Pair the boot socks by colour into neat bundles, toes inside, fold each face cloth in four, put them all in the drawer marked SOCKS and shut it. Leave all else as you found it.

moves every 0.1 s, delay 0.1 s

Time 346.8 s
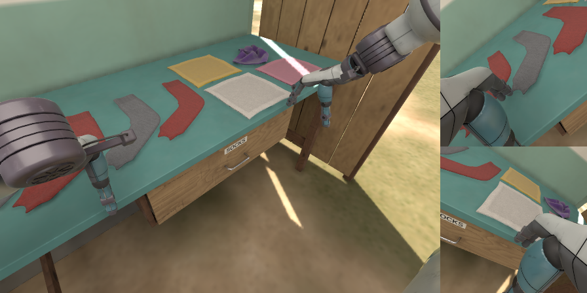C544 R571601396500600500446500584119t521486652i530630654m506630655e616461308 L433600324500600500554500416119t522514652i530370654m506370654e358562231 E468543

hold
E510498
E535493
E568485
E599479
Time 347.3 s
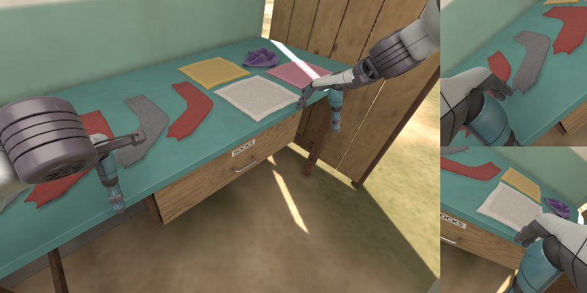C543 R590602387500600500457500590119t521486652i530630654m506630655e625461293 L445601331500600500544500410119t522514652i530370654m506370654e359563247 E474542

E617475
E617475
E599479
E566486
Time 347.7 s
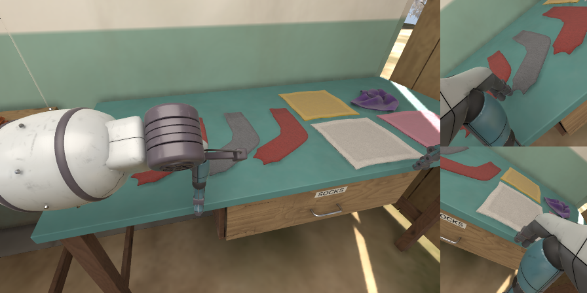C537 R653604327500600500503500600119t521486652i530630654m506630655e641464227 L498603344500600500498500400119t522514652i530370654m506370654e383565309 E502536

hold
hold
hold
hold
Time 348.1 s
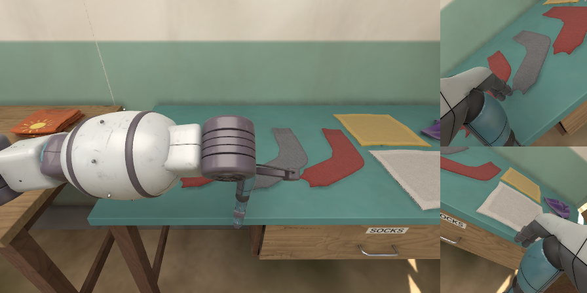C535 R663604308500600500515500599119t521486652i530630654m506630655e640464211 L512604343500600500486500401119t522514652i530370654m506370654e394565322 E508534

hold
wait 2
R500497500 L500497500e501505499
R500492500e499493500 L500492500e503513496
R500487500e499487500 L500487500e505513493
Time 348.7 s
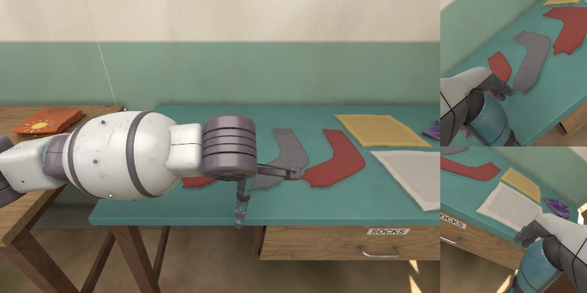C535 R663604307500600500515500599119t521486652i530630654m506630655e639464210 L512603343500600500486500401119t522514652i530370654m506370654e394569322 E509534

R500482500e499482500 L500482500e505508492
R500477500e497478500 L500478500501500500500e506503493
R500472500501500500500e493474501 L500474500e508501494
R500475500e494476502 L500475500e507497495
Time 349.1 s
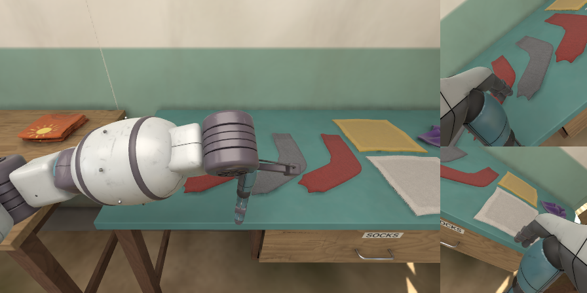C535 R664602310500600500515500599119t521486652i530630654m506630655e638463212 L513601345500600501486501401119t522514652i530370654m506370654e397579321 E509534

R500479500e497479502 L500479500e505493495
R500481501e499480501 L500480500e504491495
R500479501e498479501 L501479500e505491495
R500478500e497478501 L500478500e505490495
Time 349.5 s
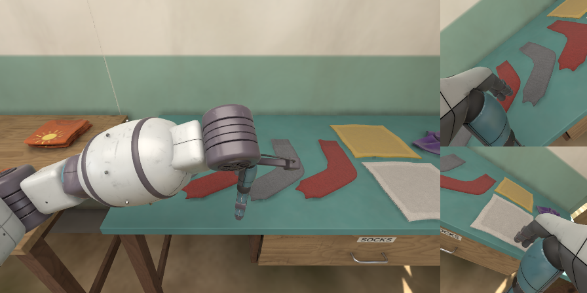C535 R664602312500600501515499599119t521486652i530630654m506630655e637464214 L513601347500600501486501401119t522514652i530370654m506370654e399584321 E509534

R500479500e498479500 L500479500e504489495
R500479500e498479500 L500479500e504488495
R500478500e498478500 L500478500e504488495
R500477500e497477500 L500478500e504488494
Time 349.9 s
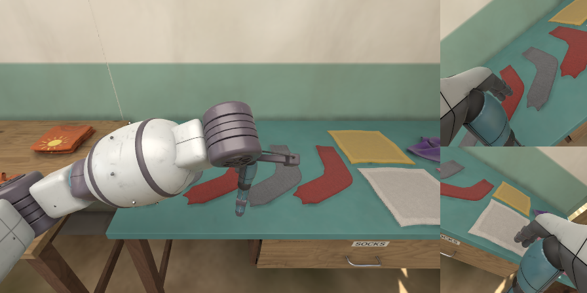C535 R664602314500600501515499599119t521486652i530630654m506630655e637464217 L513601350500600501486501401119t522514652i530370654m506370654e401589321 E509534

R500478500e498478501 L500478500e504487494
R500479500e499479500 L500479500e504487494
R500480500e499479500 L500480500e503487493
R500479500e499479500 L500480500501500500500e503487493
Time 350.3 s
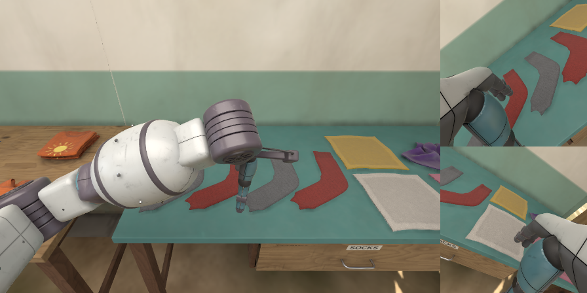C535 R665603317500600501515499599119t521486652i530630654m506630655e636463220 L514601353500600501485501401119t522514652i530370654m506370654e404593321 E509534

R500478500e498478501 L500478500e504487492
R500479500e499479501 L500480500e505488491
R499482500e501480501 L500481500e506490490
R500486499e503483502 L500486500499500500500e505492487
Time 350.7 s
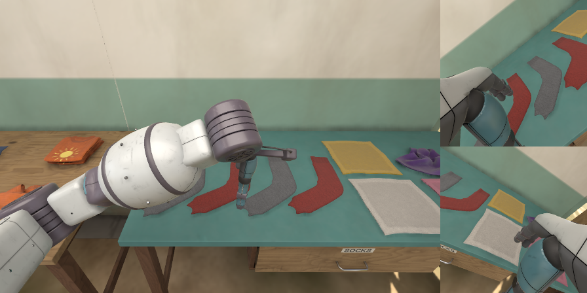C535 R665604320500600501515499599119t521486652i530630654m506630655e636466224 L514603356500600501486501401119t522514652i530370654m506370654e406598322 E509534

R500491500e505487502 L500491500e504495486
R500497500499500500500e504494503 L500498500e505504488
R500502499e501499503 L500503499e506510493
hold
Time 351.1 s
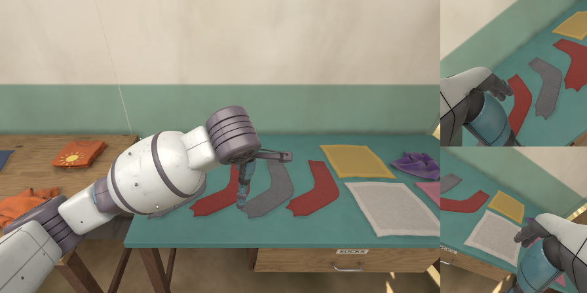C535 R666609324500600500515500599119t521486652i530630654m506630655e638468229 L515608360500600500485500401119t522514652i530370654m506370654e408605320 E509534

R500498501 L500497501500500500500
hold
hold
E508500
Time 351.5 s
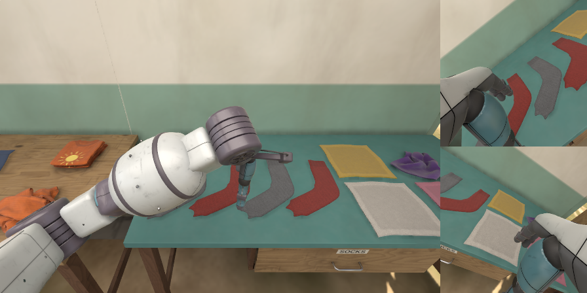C535 R666609324500600500515500599119t521486652i530630654m506630655e638468229 L515608359500600500485500401119t522514652i530370654m506370654e409606320 E509534

E532500
E565500
E596500
E615500
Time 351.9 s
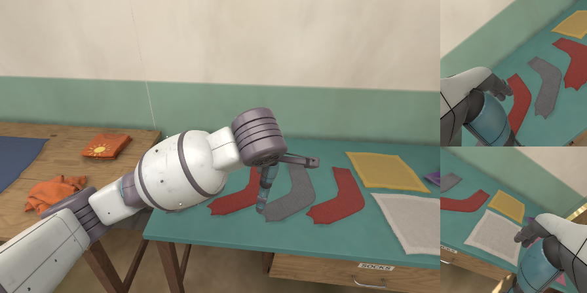C535 R682609286500600500536500593119t521486652i530630654m506630655e635468199 L542608353500600500465500406119t522514652i530370654m506370654e431606337 E521534

E616500
R500499500 E599500
E566500
hold
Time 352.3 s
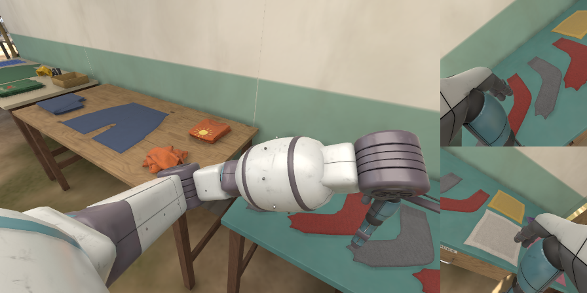C535 R690609203500600500572500569119t521486652i530630654m506630655e610468144 L592608323500600500428500430119t522514652i530370654m506370654e484606356 E546534

hold
hold
hold
hold
hold
